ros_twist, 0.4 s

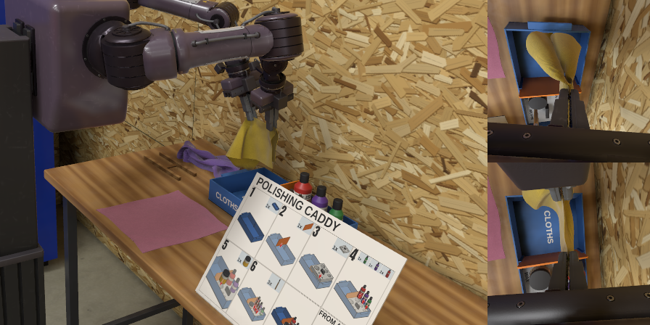R 599 -45 257, 23 17 -96, 97 0 24, 2. L 598 44 255, 22 -28 -93, 97 0 23, 2. Base. Camera -486 -1308 846, 57 72 -39, 80 -59 8

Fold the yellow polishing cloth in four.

right_twist: {linear: {x: -0.165, y: 0.008, z: 0.006}, angular: {x: 0.04, y: -0.03, z: 0.02}}
right_gripper: {position: 0.000}
left_twist: {linear: {x: -0.165, y: 0.007, z: 0.007}, angular: {x: 0.05, y: -0.03, z: 0.01}}
left_gripper: {position: 0.000}
cmd_vel: {linear: {x: 0.000, y: 0.000}, angular: {z: 0.000}}
